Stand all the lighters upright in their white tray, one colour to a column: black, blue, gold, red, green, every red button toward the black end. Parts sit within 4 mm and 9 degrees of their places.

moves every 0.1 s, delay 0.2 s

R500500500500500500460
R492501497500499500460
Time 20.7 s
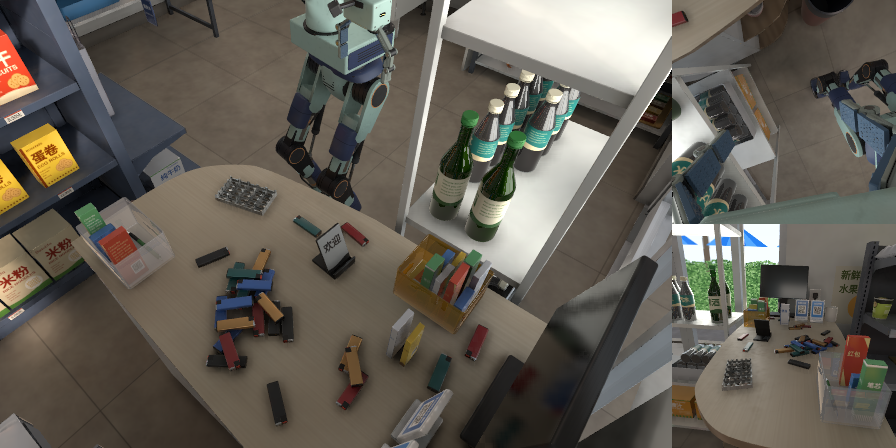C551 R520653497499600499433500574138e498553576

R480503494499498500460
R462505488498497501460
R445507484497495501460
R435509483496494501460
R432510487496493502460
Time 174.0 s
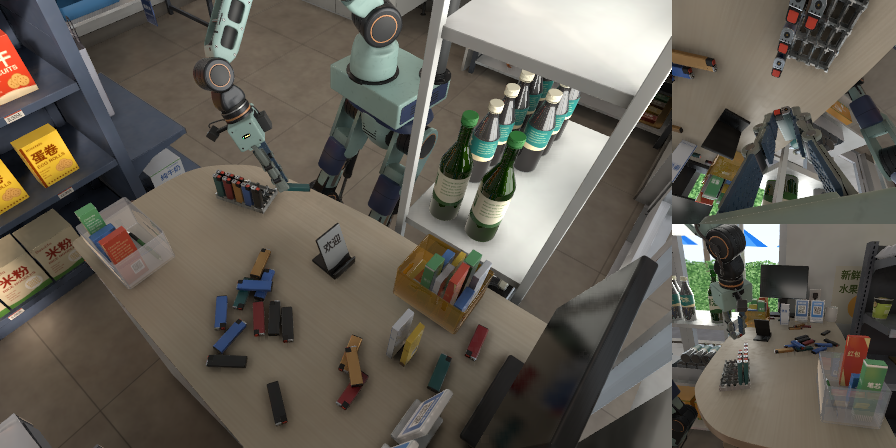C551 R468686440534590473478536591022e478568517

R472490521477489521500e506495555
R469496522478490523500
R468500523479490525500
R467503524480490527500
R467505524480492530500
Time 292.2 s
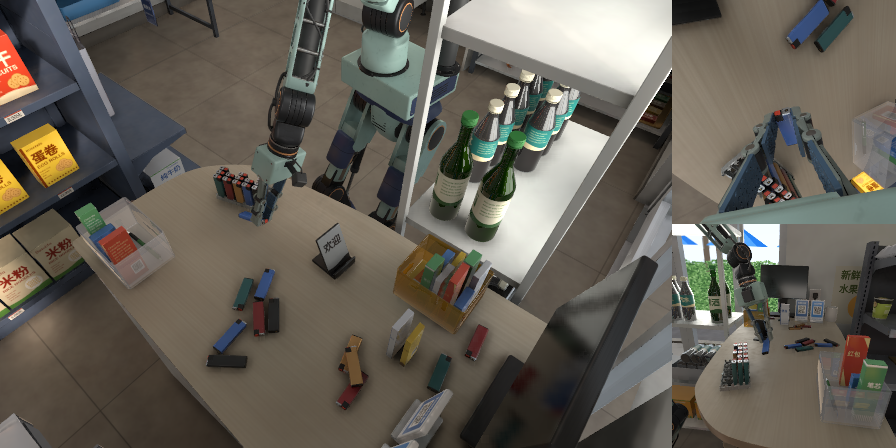C551 R462694416470591472433459438022e507569495

R513501509467514477500e459503535
R513500510467513474500
R516500509468510471500
R515501507470507470500
R512503506473505471500
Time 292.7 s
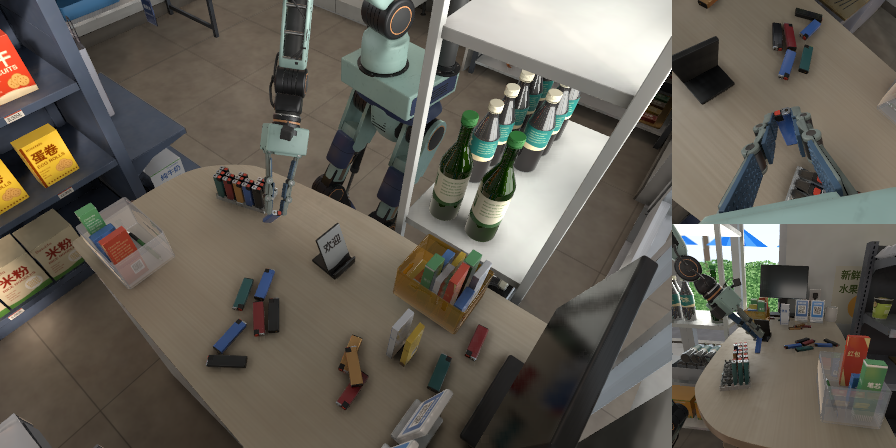C551 R470694422489567427406469486022e486572513

R507507503483502482500
R503510500
R501510499500499499500
R500508500501500499517
R499505500
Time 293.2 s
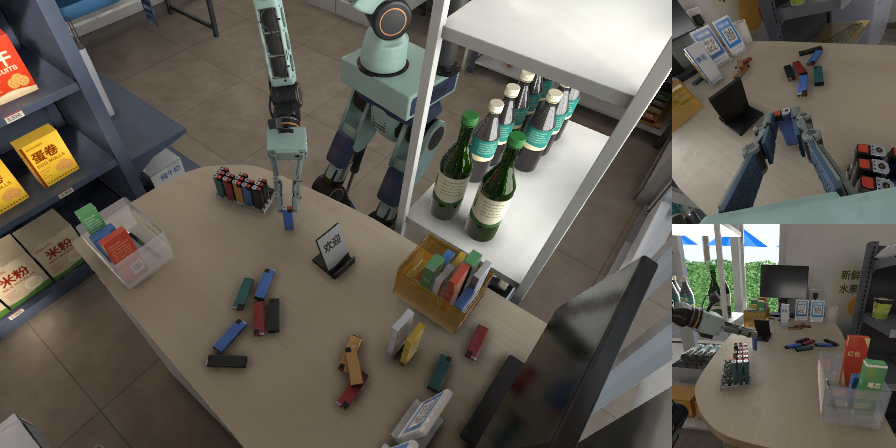C551 R475697424503542409400499496022e467588522

hold
hold
hold
hold
R500498499507500501500
R500496498515500501500
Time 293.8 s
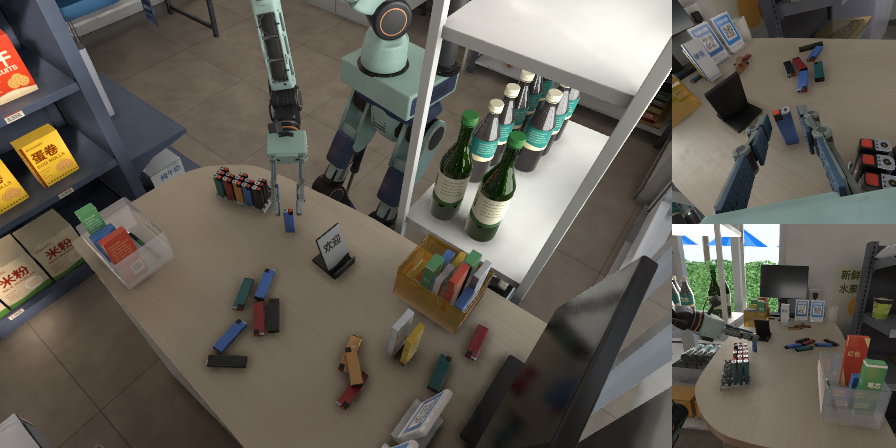C551 R474699424503543410400500497039e466589522

R502493497522500501500
R501493496526500501500
R501493496526500501500
R499494497524500501500
R497495497523501502500
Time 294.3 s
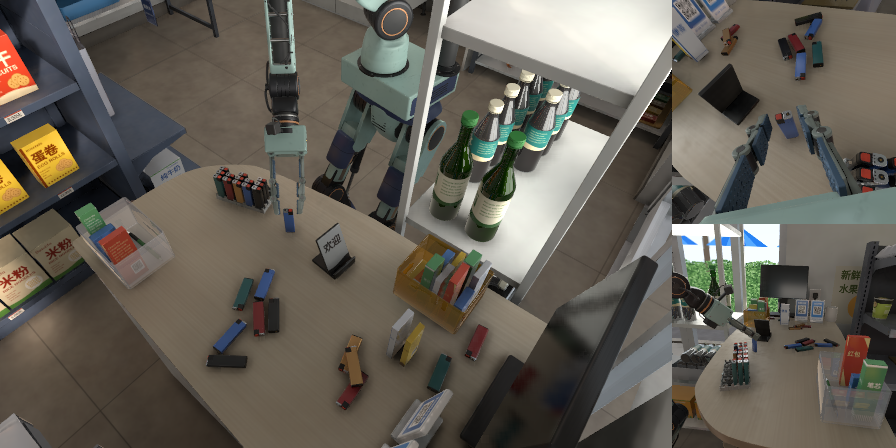C551 R475696422502571430400499496040e480574521

R497494497523500502500
R502496497519499500500
R502498498513500500474
R501500500506500500500
R501501501502500500500
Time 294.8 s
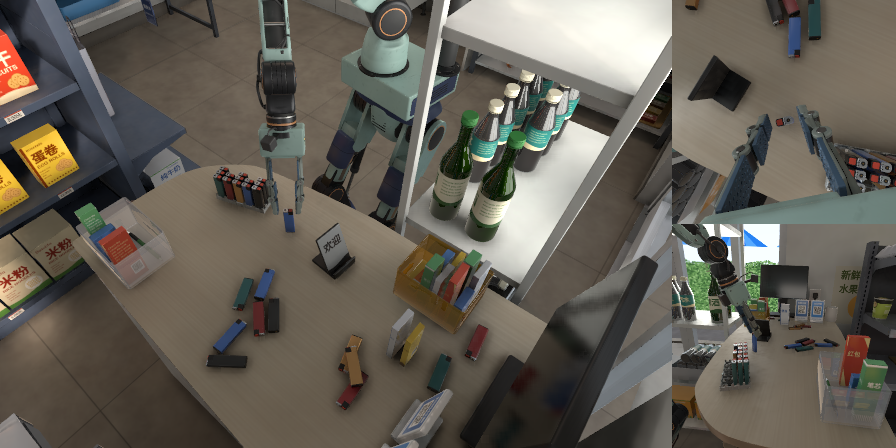C551 R474693420500593463400499497040e473581519

hold
R499500500
hold
hold
R500500500500500500490
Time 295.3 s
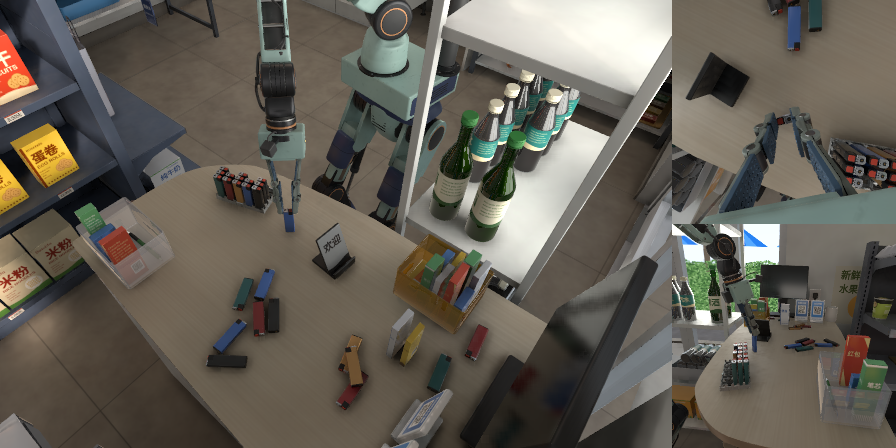C551 R474693420500594466400499497021e473581518

hold
hold
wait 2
R500492501
R502484506500501500500
R507484529499503501500
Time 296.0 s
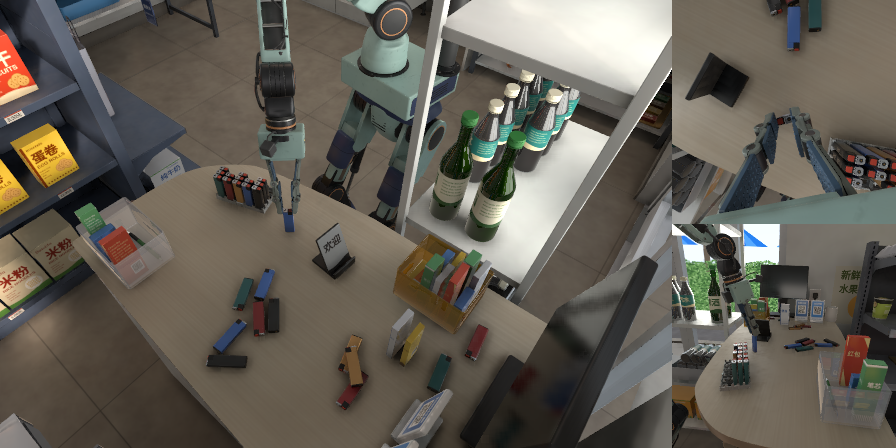C551 R474692420500594466400499497020e474581519

R512489551497506501500
R510493563496509501500
R503495564495511500500
R489496559494514500500
R473495552493516500500
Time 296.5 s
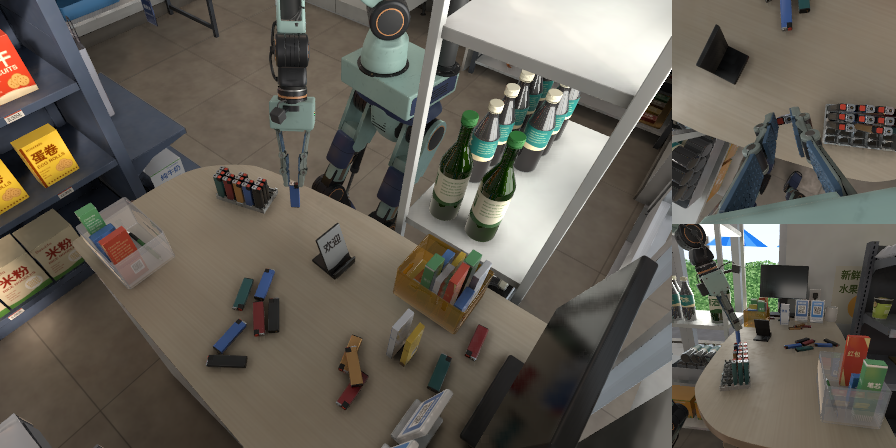C551 R478686443494592461400497508020e491563538

R458496527492515499500
R447498503492514499500
R454505484495510500500
R470509477498505501500
R484508481
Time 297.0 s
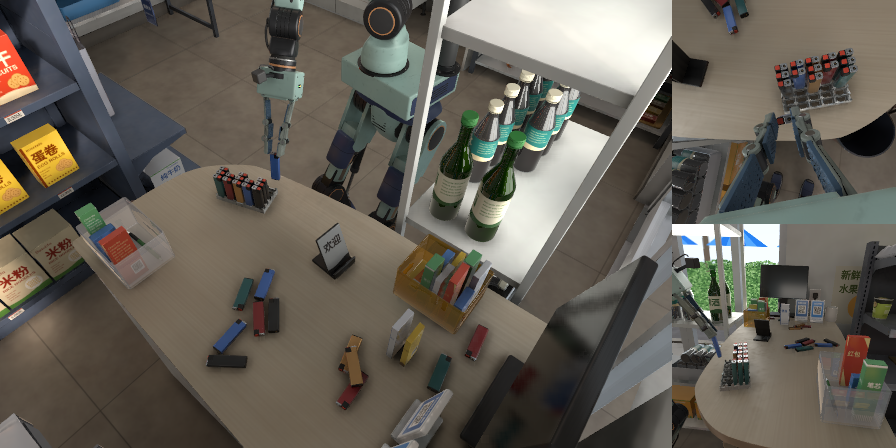C551 R459685459483586452406501535020e492562548

R493505488
R498502495
hold
R500500500
hold
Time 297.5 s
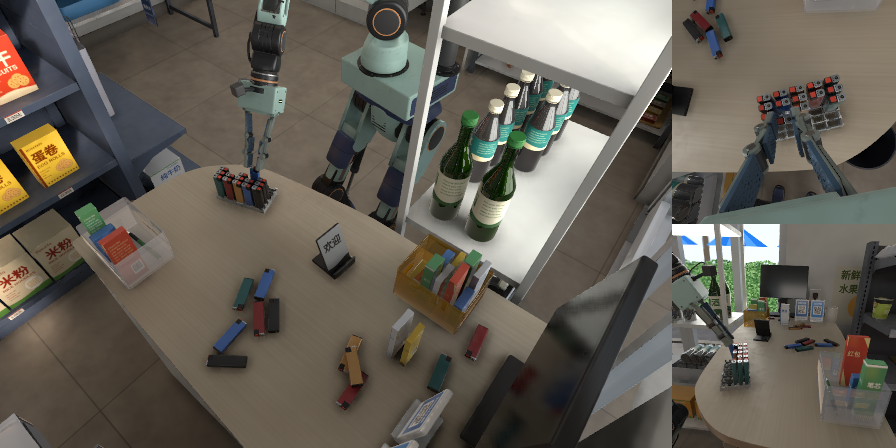C551 R453688452481585451407500537020e490564540

hold
R500502500500501501500
R500503500
R501503500501501501500
R500504502
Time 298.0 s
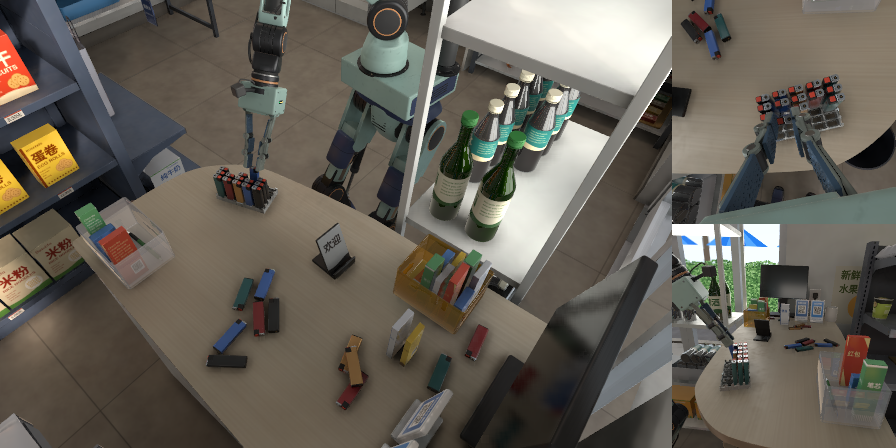C551 R453688452480585451407500538020e491563538

R500504500503500499500
R499503497505500498500e488507503
R498502495505500498500
R497502495505500498500
R498502496505500498500
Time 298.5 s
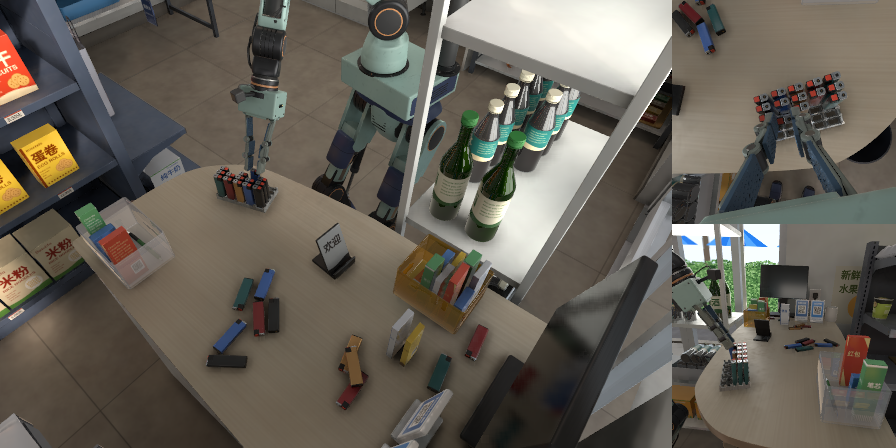C551 R453690451481588457408499538020e488565537

R498502496505500498500
R499503496506500498500
R499502497
hold
R500501500500500500500
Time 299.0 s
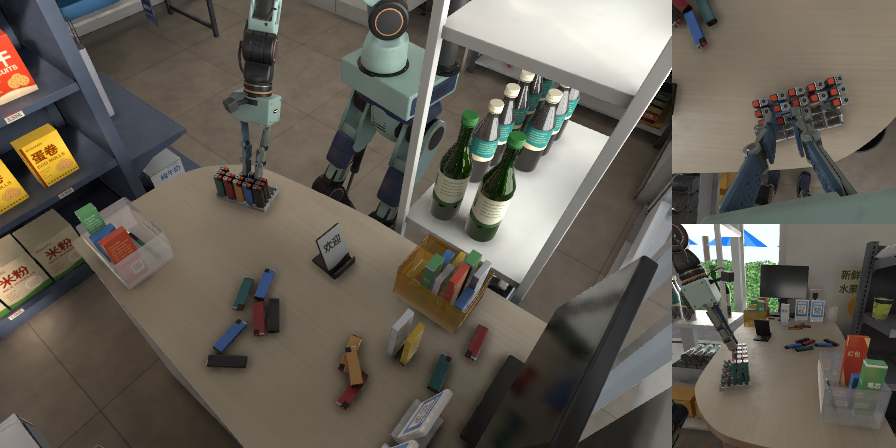C551 R452691449485593466408499538020e483568535

hold
hold
R500501500500500500510
R500501500500500500508
hold
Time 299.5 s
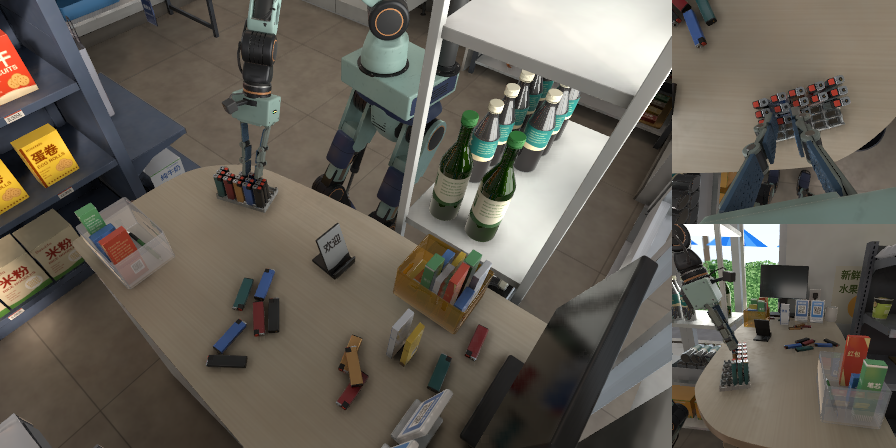C551 R452691449485593466408499538022e483568535

hold
hold
R500494500
R500485499500501500500
R501479492497512494500
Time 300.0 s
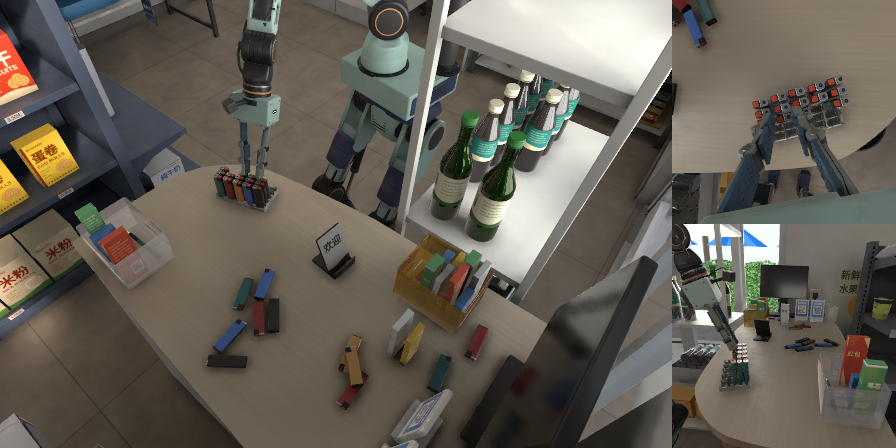C551 R452690449485593466408499538029e484568536

R502478483494527487500
R503484471493535483500
R505490459493538482500
R507495448493538481500
R507497439493536482500e496512458
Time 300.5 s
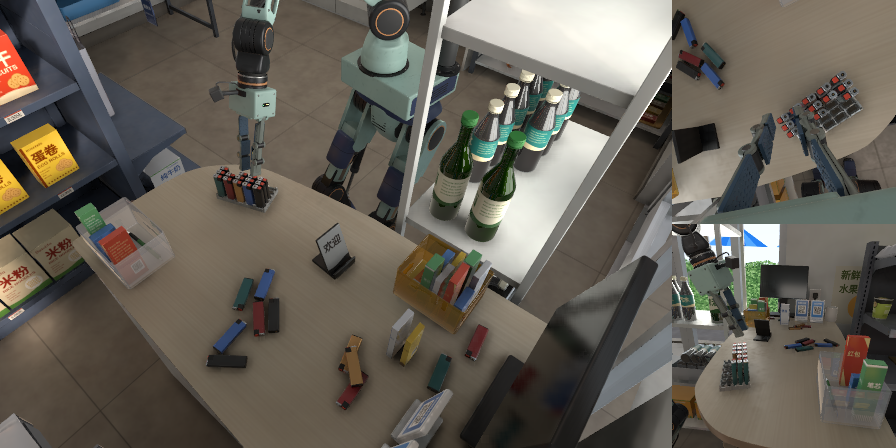C551 R453681437488592463439523576029e487567530

R508498435494533483500e496516454
R508499435495530485500e500519453
R508499435496529486500e502521453
R509500434496528485500e504525452
R508502433495528485500e506529452
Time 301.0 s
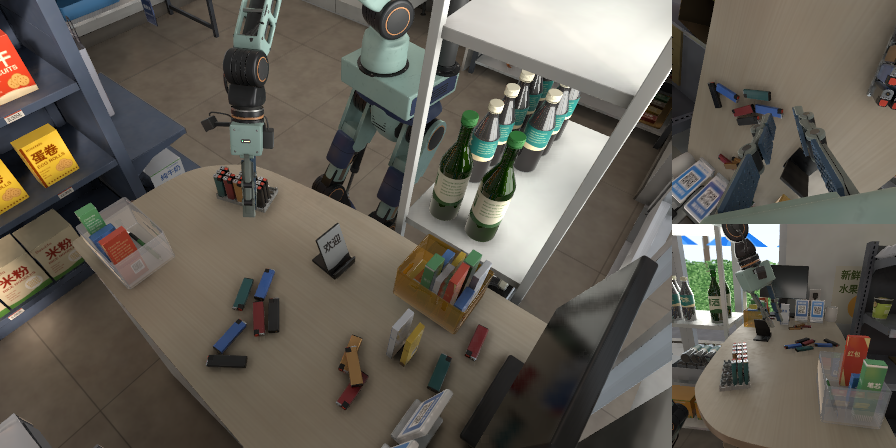C551 R457679402493591459504542591029e485576505

R507505434495529485500
R508508435496531483500
R508513436496532482500
R506523442496534481500
R504533452496536479500
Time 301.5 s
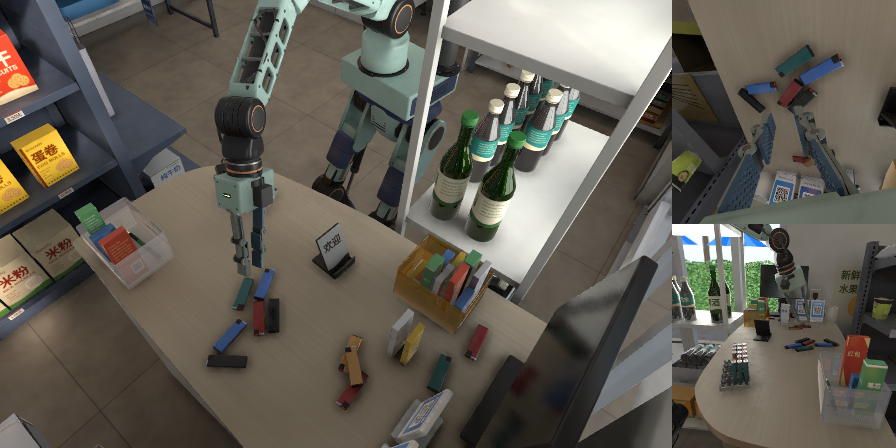C551 R461682365499589455565535567029e490598477

R503543463496536478500
R501550473497534480500
R499540486498522487500
R498523495498509495500
R496507499
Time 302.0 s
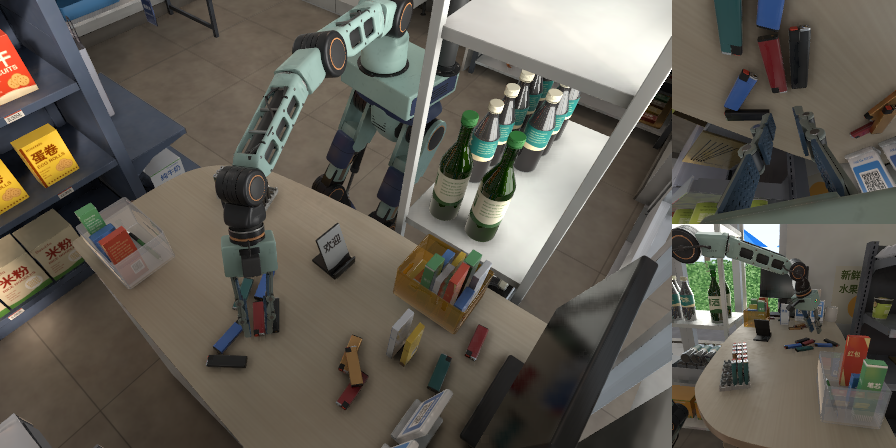C551 R464703347503587451598506516029e496630462

hold
R499502500
hold
hold
R500502500
R500504500501501500500
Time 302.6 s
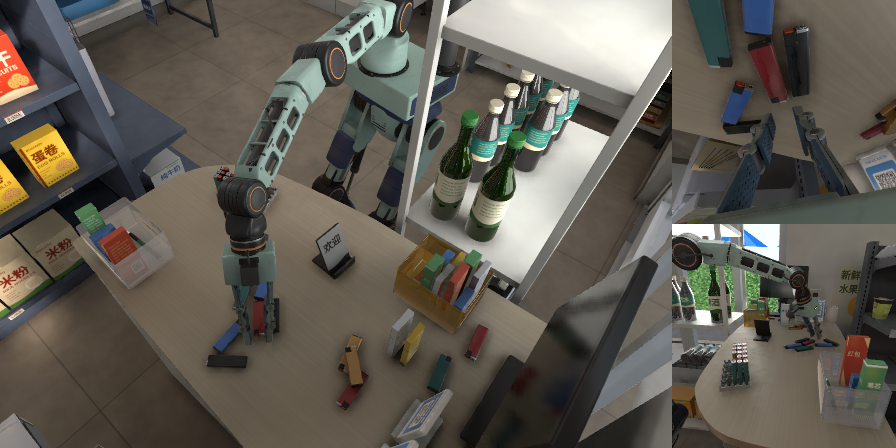C551 R463705347502586449599506515029e495630462

R500505499
R500505499
R500506500
R500505502
R500504502
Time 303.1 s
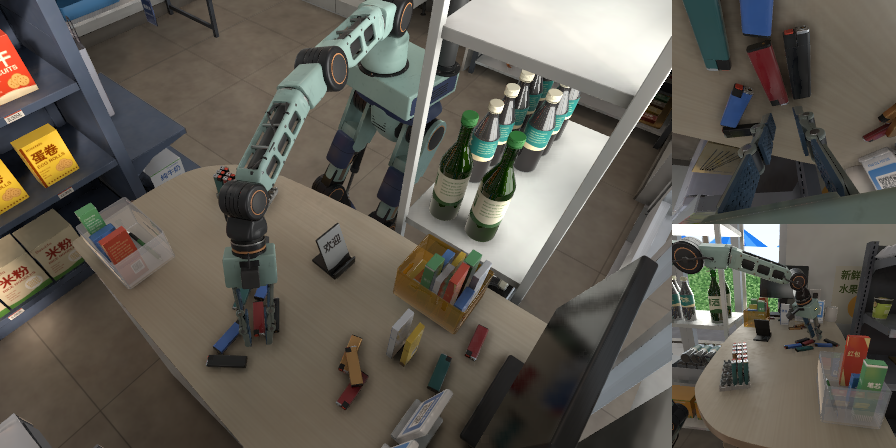C551 R463707347502587450599506514029e496633461

R499501503
R499501505
R499500506
R499499506
R499500506
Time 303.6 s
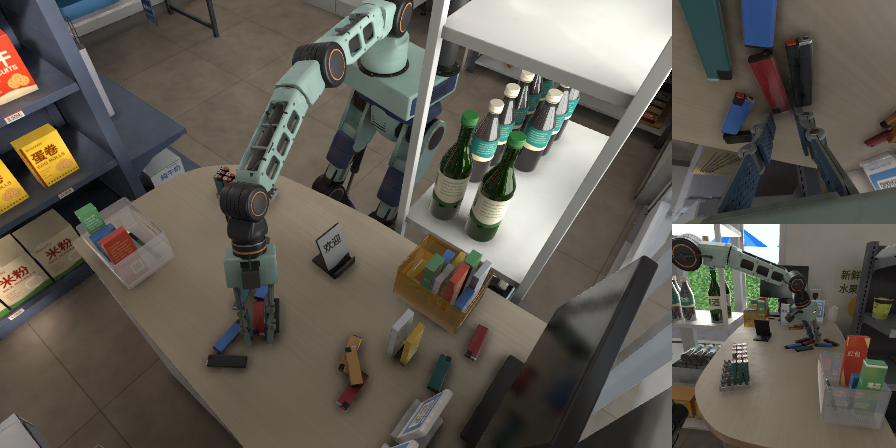C551 R463709348502586450599506514029e494629463

R499500506
R499500506500500500500
R499499505
R499500506
R499502505
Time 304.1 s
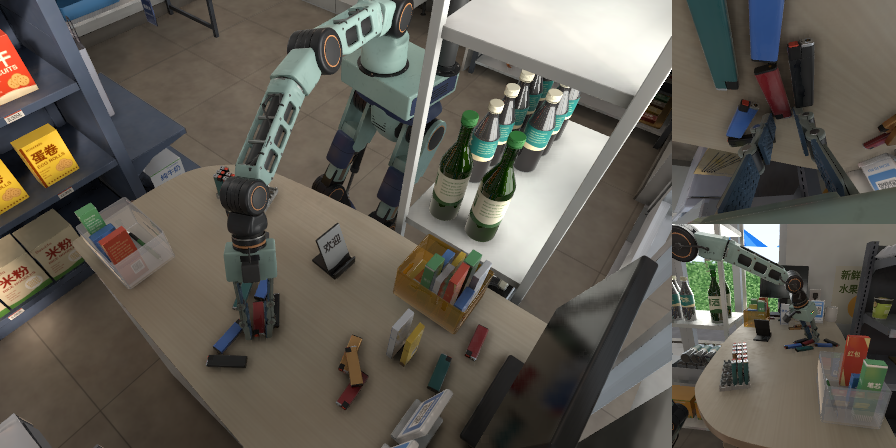C551 R462709352502586450599506514029e492623465

R500503502
R501504500
R500500500
R500500500
hold
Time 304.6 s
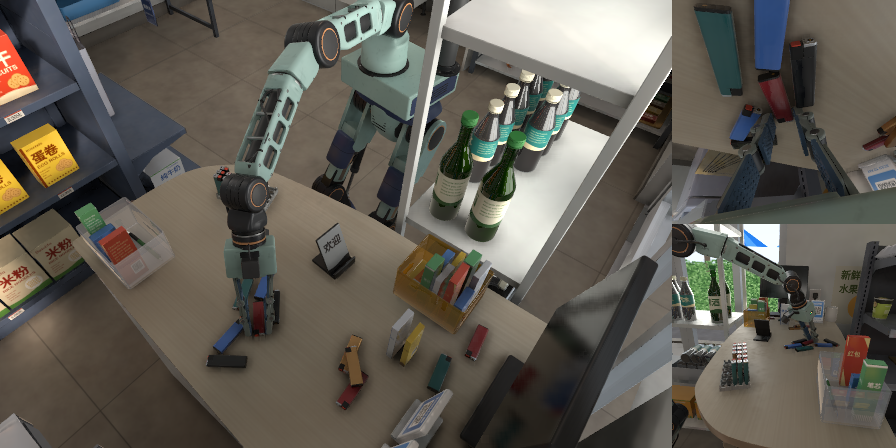C551 R462709353502586450599506514029e491622466

hold
hold
hold
R500500500500500500485
hold
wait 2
